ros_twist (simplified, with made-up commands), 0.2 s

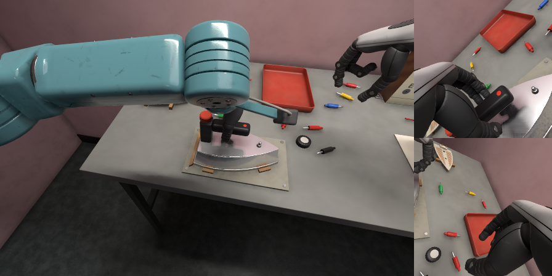R 499 -323 972, 0 0 -100, 91 42 0, 21, tips 14 22 124, 15 72 125, 6 43 74. L 487 -82 900, 0 0 -100, -96 29 0, 41, tips 15 -19 124, 24 -75 125, 6 -74 125. Base. Camera 212 -8 1206, 63 -7 -77, -10 -99 0

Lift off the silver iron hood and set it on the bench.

right_twist: {linear: {x: 0.000, y: 0.000, z: 0.000}, angular: {x: 0.00, y: 0.00, z: 0.00}}
right_gripper: {position: 0.021}
right_thumb: {thumb_x: 0.000, thumb_y: 0.000, thumb_z: 0.000}
right_index: {index_x: 0.000, index_y: 0.000, index_z: 0.000}
right_middle: {middle_x: 0.000, middle_y: 0.000, middle_z: 0.000}
left_twist: {linear: {x: 0.000, y: 0.000, z: 0.000}, angular: {x: 0.00, y: 0.00, z: 0.00}}
left_gripper: {position: 0.033}
left_thumb: {thumb_x: 0.000, thumb_y: 0.000, thumb_z: 0.000}
left_index: {index_x: 0.000, index_y: 0.000, index_z: 0.000}
left_middle: {middle_x: 0.000, middle_y: 0.000, middle_z: 0.000}
cmd_vel: {linear: {x: 0.000, y: 0.000}, angular: {z: 0.00}}
